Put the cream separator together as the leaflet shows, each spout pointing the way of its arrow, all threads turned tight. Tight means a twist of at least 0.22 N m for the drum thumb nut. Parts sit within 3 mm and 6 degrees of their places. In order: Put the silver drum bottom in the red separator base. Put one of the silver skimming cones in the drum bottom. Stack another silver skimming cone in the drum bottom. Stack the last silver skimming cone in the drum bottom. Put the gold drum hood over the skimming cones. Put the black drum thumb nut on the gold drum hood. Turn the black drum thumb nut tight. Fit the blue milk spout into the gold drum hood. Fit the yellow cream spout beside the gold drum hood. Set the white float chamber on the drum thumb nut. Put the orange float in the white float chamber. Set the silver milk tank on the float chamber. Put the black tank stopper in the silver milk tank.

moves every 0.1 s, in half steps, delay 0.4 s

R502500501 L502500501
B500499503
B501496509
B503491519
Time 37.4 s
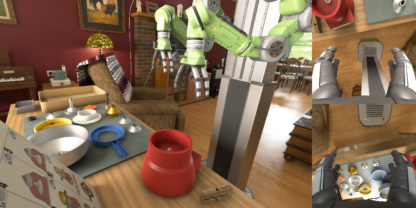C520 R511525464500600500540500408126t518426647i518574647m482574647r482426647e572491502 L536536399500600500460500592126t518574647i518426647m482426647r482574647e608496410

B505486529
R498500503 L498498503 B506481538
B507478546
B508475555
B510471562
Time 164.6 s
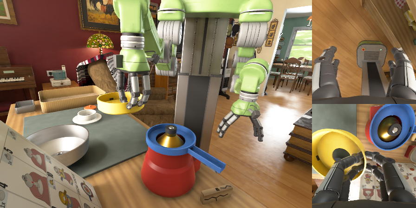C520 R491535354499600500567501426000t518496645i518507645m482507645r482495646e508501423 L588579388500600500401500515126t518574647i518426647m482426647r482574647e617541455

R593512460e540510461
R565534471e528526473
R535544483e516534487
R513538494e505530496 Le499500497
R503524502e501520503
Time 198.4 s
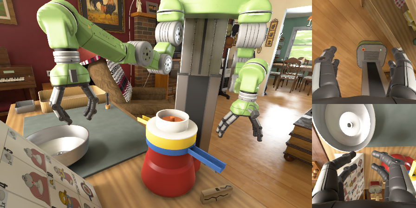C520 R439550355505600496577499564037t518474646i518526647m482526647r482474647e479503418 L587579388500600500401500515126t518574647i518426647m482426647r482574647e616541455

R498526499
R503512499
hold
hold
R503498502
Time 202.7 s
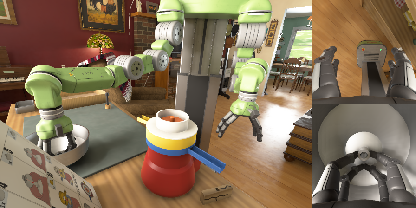C520 R425587358500600500571500571020t518483646i518518646m482504646r482494646e474519417 L587579388500600500401500515126t518574647i518426647m482426647r482574647e616541455

R503446502e500456500 L502450501e498454496
R503446502e498452499 L503452502e499452497
R502450501e498452499 L503454502e499454497
R502454501e498454499 L502456501e499456497
R502454501e498456499 L502458501e499458497
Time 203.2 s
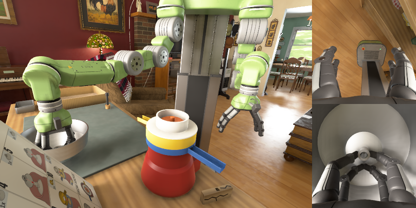C520 R425577358500600500571500571020t518483646i518518646m482504646r482494646e474511417 L587569388500600500401500515126t518574647i518426647m482426647r482574647e616531455

R502454504e500456500 L502456501e499458497
R502452504e500454500 L503456502e499458497
R503452502e498454499 L503456502e499458497
R503454502e499456497 L503456502e499458497
R503454502e499456497 L502458501e499458497
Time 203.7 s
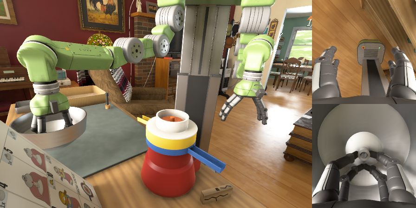C520 R425566358500600500571500571020t518483646i518518646m482504646r482494646e474499417 L587558388500600500401500515126t518574647i518426647m482426647r482574647e616519455

R502456501e498456499 L502460501e499458497
R502458501e498458499 L502460501e498460499
R503456502e498458499 L502458504e498460499
R503454502e500458500 L502458504e498460499
R503456502e498458499 L503460502e499460497
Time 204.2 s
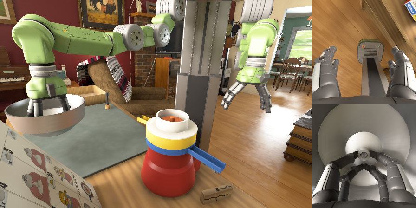C520 R425554358500600500571500571020t518483646i518518646m482504646r482494646e474487417 L587546388500600500401500515126t518574647i518426647m482426647r482574647e616508455

R502458504e498458499 L503462502e499462497
R502464504e498460499 L503468502e499466497
R503474502e499466497 L502476501e498474499
R503486502e499482497 Le499486497
hold
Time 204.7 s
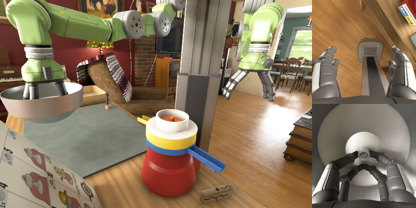C520 R425544358500600500571500571020t518483646i518518646m482504646r482494646e474476417 L587535388500600500401500515126t518574647i518426647m482426647r482574647e616497455

hold
hold
hold
R511472502
R522450500500502500500
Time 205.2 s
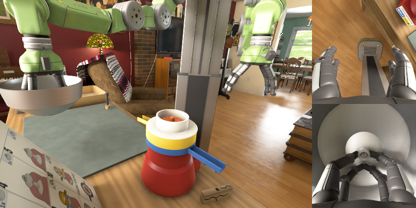C520 R425540358500600500571500571020t518483646i518518646m482504646r482494646e474472417 L587532388500600500401500515126t518574647i518426647m482426647r482574647e616494455

R549448494500508500500
R580458490500516500500
R604468487500524500500
R617476486500530500500
R621478483501536498500 L503498502
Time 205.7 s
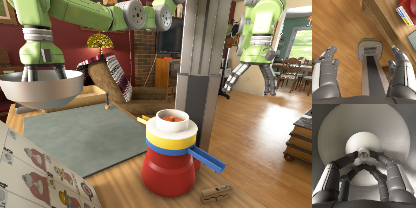C520 R429533357500600500573500569020t518483646i518518646m482504646r482494646e477472418 L587532388500600500401500515126t518574647i518426647m482426647r482574647e616494455

R621478483501538498500
R624480483501540498500
R622480485501542498500
R622478485501540498500
R622478485501538498500
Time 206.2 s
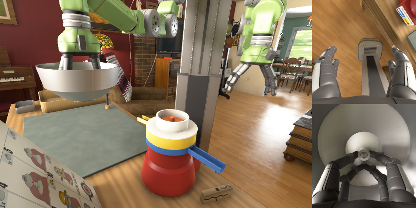C520 R459526353500600499589501546020t518483646i518518646m482504646r482494646e493478421 L587532388500600500401500515126t518574647i518426647m482426647r482574647e616493455

R622480485500536500500
R619484487500534500500
R610500489501528498500
R595518490501520498500
R564534494
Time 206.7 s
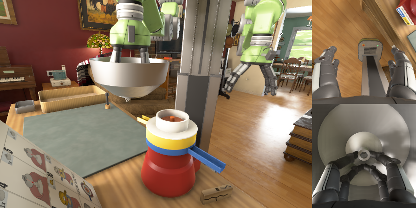C520 R495521348499600499600501508020t518483646i518518646m482504646r482494646e508481421 L587532388500600500401500515126t518574647i518426647m482426647r482574647e616493455

R535542497
R516534501
R503522502
R498510503
hold
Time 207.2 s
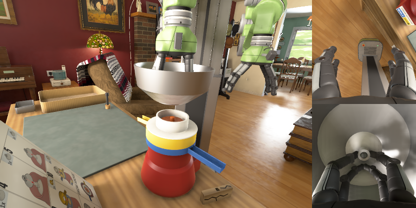C520 R513527345499600500600501495020t518483646i518518646m482504646r482494646e516486420 L588532388500600500401500515126t518574647i518426647m482426647r482574647e616494455

hold
R501496503500502500500
hold
R501496503500500500500
R501500503
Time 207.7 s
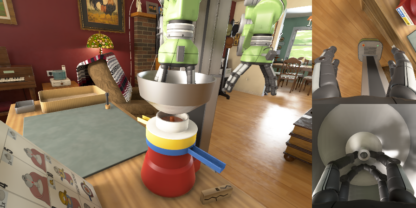C520 R513531345500600500600500496020t518483646i518518646m482504646r482494646e517488420 L587532388500600500401500515126t518574647i518426647m482426647r482574647e616493456

R499514504
R498528503502500501500t500520491i500470485m500471481r500528483
R498530503t500507497i500489496m500489495r500510495
R501520503t500499500i500501500m500501500r500499500
R501510503t500499500i500501500m500501500r500499500
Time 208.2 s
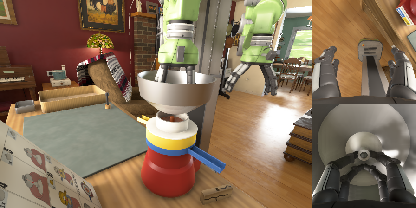C520 R513532345500600500600500495020t518483646i518518646m482504646r482494646e517489420 L587532388500600500401500515126t518574647i518426647m482426647r482574647e616493455

Rt500499500i500501500m500502500r500499500
Rt500498500i500501500r500499500
Rt500495500i500505500m500506500r500494500
Rt500490500i500510500m500516500r500483500
Rt500492500i500508500m500519500
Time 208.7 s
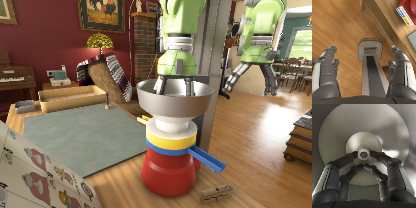C520 R513537345499600501600501495025t519480646i518521647m482506647r482491646e517491421 L587532388500600500401500515126t518574647i518426647m482426647r482574647e616493455

Rt500497500i500503500r500488500
Rt500502500i500498500
Rt500503500
hold
R499500504
R498500503
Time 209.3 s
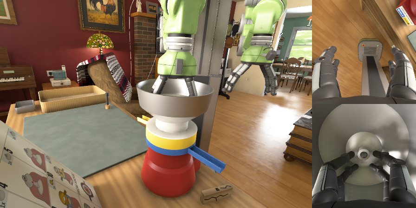C520 R513537346499600501600501495042t519471646i518529647m482524647r482475646e517491421 L587532388500600500401500515126t518574647i518426647m482426647r482574647e616493455

hold
hold
hold
R501462503
R501424503
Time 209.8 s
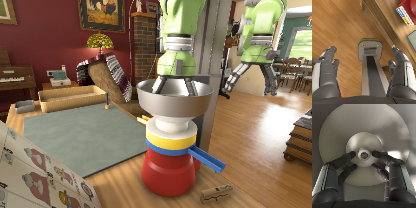C520 R513537346499600501600501495037t519474646i518527647m482526647r482474646e516491421 L587532388500600500401500515126t518574647i518426647m482426647r482574647e616493455

R501400503
R497396508t500502500i500497500m500497500r500502500
R483414522500502500500t500504499i500494499m500494499r500505499
R463440542499506502500t500513496i500482494m500481494r500518494
R435470563499514502500t500502499i500496499m500496499r500504499
R414488577497524501500t500498502i500504502m500504502r500496502
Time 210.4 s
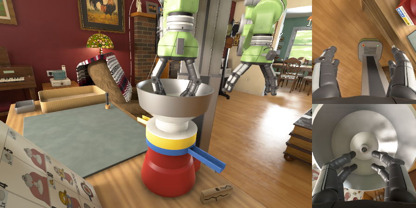C520 R513521346499600500600501495037t519474646i518526647m482526647r482474646e516481419 L587532388500600500401500515126t518574647i518426647m482426647r482574647e616493455

R400502583496532499500i500509503e472490575 Le499502497
R395510580497534501500
R393514576496536502500t500499500m500502500
R392520573496538502500
R394526571496540502500
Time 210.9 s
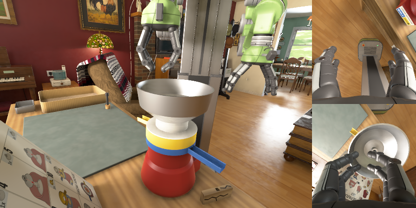C520 R494511362499600497598501479028t519477647i518522646m482521646r482478646e511476434 L587532388500600500401500515126t518574647i518426647m482426647r482574647e616494455

R395532570498540503500
R394534571497540505500e480530530
R395532572496540507500e481526528
R400532576497542505500
R402532580497544505500
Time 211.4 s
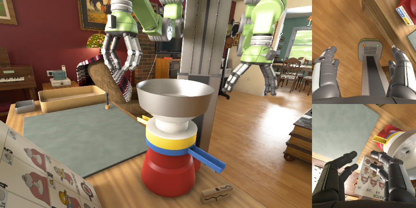C520 R466516381496600494584500446031t519476647i518524646m482523647r482477647e504483447 L587532388500600500401500515126t518574647i518426647m482426647r482574647e616494455

R405532583496544507500
R411532588497544508500
R419532595497546508500
R429532602497546508500
R442532608499544509500
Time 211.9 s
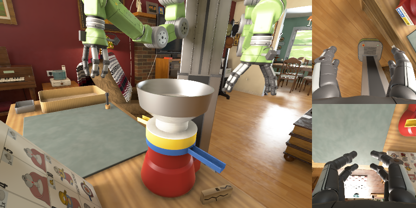C520 R440524399491599492560499420031t519476647i518524646m482523647r482477647e499490454 L587531388500600500401500515126t518574647i518426647m482426647r482574647e616494455

R453532615500542507500
R469532621500540507500
R484532623500538507500
R500532624501534506500
R513534626501530506500
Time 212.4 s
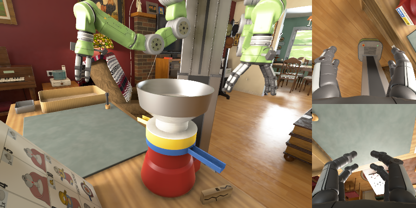C520 R419534429482598496519499402031t519476647i518524646m482523647r482477647e497497462 L587531388500600500401500515126t518574647i518426647m482426647r482574647e616494455

R524532624502526504500
R534532620502522504500
R540532615502516504500
R542534607502508501500
R536540581
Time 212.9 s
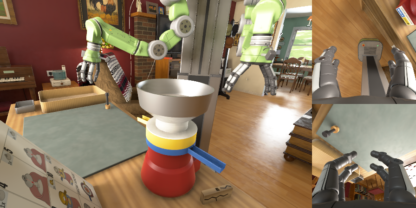C520 R418543459477597501492499400031t519476647i518524646m482523647r482477647e507503470 L587531388500600500401500515126t518574647i518426647m482426647r482574647e616494455

R525546552
R514544526
R506532509
R502516501
hold
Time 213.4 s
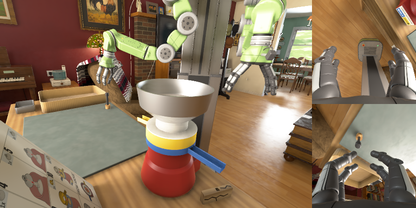C520 R427552486476597503482499402031t519476647i518524646m482523647r482476647e517507471 L587531388500600500401500515126t518574647i518426647m482426647r482574647e616494455

hold
hold
hold
hold
R501500498
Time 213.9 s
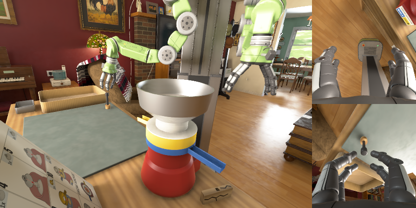C520 R428558488476597504482500402031t519476647i518524646m482523647r482476647e518508471 L587531388500600500401500515126t518574647i518426647m482426647r482574647e616494455

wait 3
R485504505
R470514506
R472528506
R486540503t500503500i500498500m500497500r500503500
R497540501502502501500t500505500i500495500m500495500r500506500
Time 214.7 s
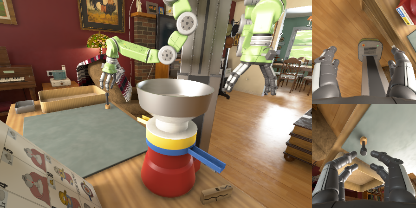C520 R428558488476597504482500402031t519476647i518524646m482523647r482476647e517508471 L587531388500600500401500515126t518574647i518426647m482426647r482574647e616494455

R502532501t500505500
R503516499t500505500i500495500m500495500r500506500
R502504501t500505500i500495500m500495500r500506500
Rt500505500i500495500m500495500r500506500
Rt500500499i500501500m500495500r500506500
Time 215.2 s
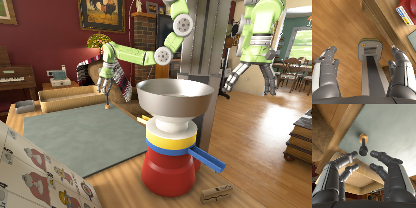C520 R423568489476597505481500402024t519481647i518520646m482519647r482481647e514510472 L587531388500600500401500515126t518574647i518426647m482426647r482574647e616494455

Rt500499500i500500499m500495500r500506500
Rm500495500r500506500
Rm500495500r500506500
Rm500495500r500505500
Ri500501500m500495500
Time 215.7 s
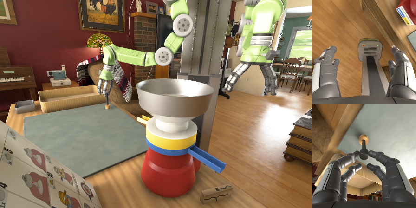C520 R423569489476597505481500402020t519483647i518519647m482513647r482488647e514510472 L587531388500600500401500515126t518574647i518426647m482426647r482574647e616494455

Rt500509497i500490497m500490495r500511494
Rt500524489i500469485m500470481r500531480
Rt500535479i500454469m500457463r500545461
Rt500537475i500451463m500454458r500547456
Rt500536476m500455459r500546457
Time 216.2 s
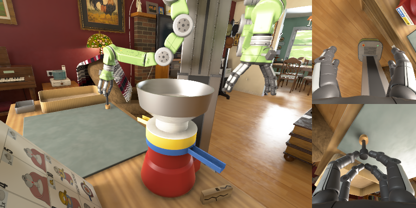C520 R423569489476597505481500402019t519484647i518518646m482507647r482494647e514510472 L587531388500600500401500515126t518574647i518426647m482426647r482574647e616494455

R503494499t500535477m500455460
R503466499
R501440498
R497434479e496482499
R496442455498498499500
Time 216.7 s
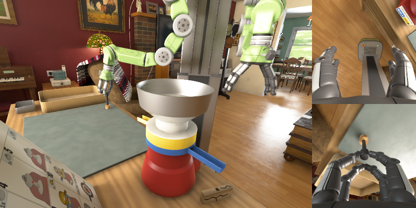C520 R423568489476597505481500402014t519487645i518517646m482505645r482497646e514510472 L587531388500600500401500515126t518574647i518426647m482426647r482574647e616494455

R492446425500490500500
R493448402500484500500
R493448390498478499500
R496448390498474499500
R501446388500472500500
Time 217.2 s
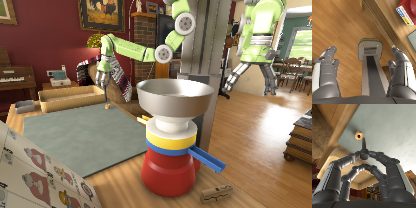C520 R422553479475597504484500401014t519487645i518517646m482505645r482497646e513506471 L587531388500600500401500515126t518574647i518426647m482426647r482574647e616494455

R506448389498470499500
R511448388498468499500
R515448390497468501500
R521446392497466501500
R527446393498462499500
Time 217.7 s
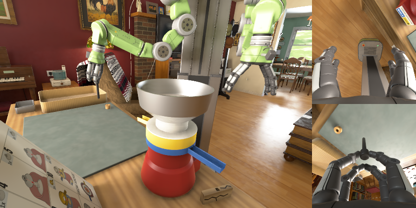C520 R422538446475597498511501401014t519487645i518517646m482505645r482497646e508502468 L587531388500600500401500515126t518574647i518426647m482426647r482574647e616494455

R534446393498462499500
R539448397498462499500
R544448400498460499500
R550448401498458499500
R557448406499458502500
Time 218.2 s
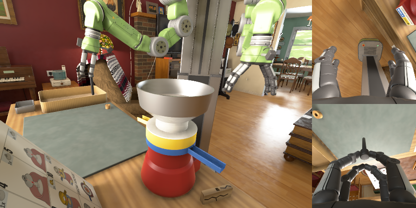C520 R429524416477597490542501409014t519487645i518517646m482505645r482497646e502497461 L587532388500600500401500515126t518574647i518426647m482426647r482574647e616494455

R564446410499460502500
R569446413498460499500
R574446417498460499500
R579448423498462499500
R584448426498462499500
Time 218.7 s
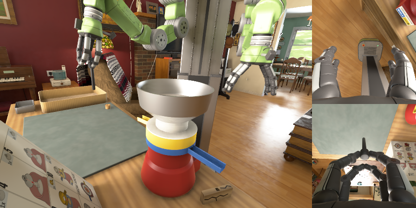C520 R444510389482597483573501432014t519487645i518517646m482505645r482497646e500488451 L587532388500600500401500515126t518574647i518426647m482426647r482574647e616494455

R588448431498464499500
R592448436498466499500
R596452441498466499500
R598456445498468499500t500534478i500451462
R604468446498470499500
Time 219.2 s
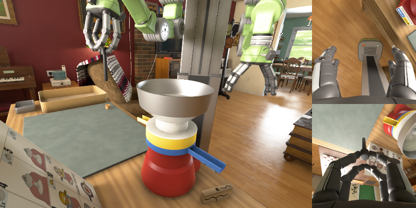C520 R463498370489597478591501458014t519487645i518517646m482505645r482497646e502478441 L587532388500600500401500515126t518574647i518426647m482426647r482574647e616494455

R609480450500472500500
R612490454500476500500
R608496459498480499500e535492473 Le498502499
R592514469499488497500e532508480
R569534478e524522489
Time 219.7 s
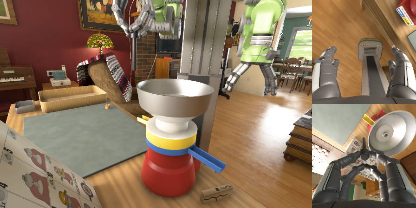C520 R491488354496597476599501486014t519487645i518517645m482505645r482497646e509470432 L587532388500600500401500515126t518574647i518426647m482426647r482574647e616494455

R540552490498500499500e514536500 Le499500497
R516556498
R503548502
R499532502
R498516503
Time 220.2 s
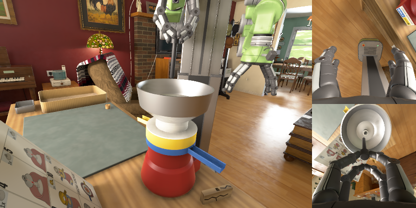C520 R513494346498597476600501495014t519487645i518517645m482505645r482497646e517473428 L588532388500600500401500515126t518574647i518426647m482426647r482574647e616494455

R501504503
R501500503
hold
hold
hold
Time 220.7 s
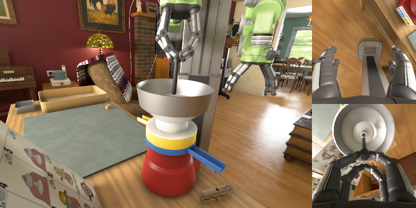C520 R513502346499597475600500495014t519487645i518517645m482505645r482497646e517479429 L587532388500600500401500515126t518574647i518426647m482426647r482574647e616494455

hold
R498498503
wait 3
R499516502499500497500
R498532503
R498540503499500497500
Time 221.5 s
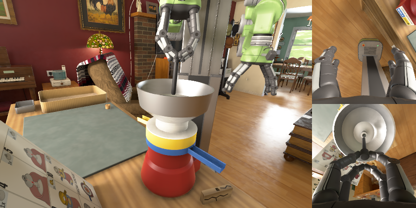C520 R513502346499597475600500495014t519487645i518517645m482505645r482497646e517479429 L587532388500600500401500515126t518574647i518426647m482426647r482574647e616494455

R498538503
R499532502
R501522503
R501512503
hold
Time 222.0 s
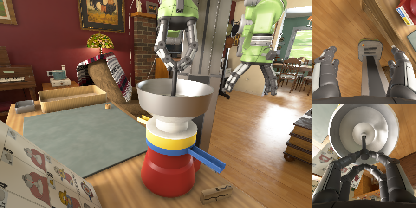C520 R512510346500597475600498495014t519487645i518517645m482505645r482497646e516484431 L587532388500600500401500515126t518574647i518426647m482426647r482574647e616494455

hold
hold
R501514503
R501522503
R501530503
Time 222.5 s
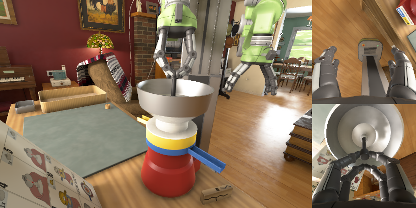C520 R512513346500597475600498495014t519487645i518517645m482505645r482497646e516486431 L587531388500600500401500515126t518574647i518426647m482426647r482574647e616494455

R501538503t500535477i500452465
R499544502
R498542499
R499536502
hold
hold
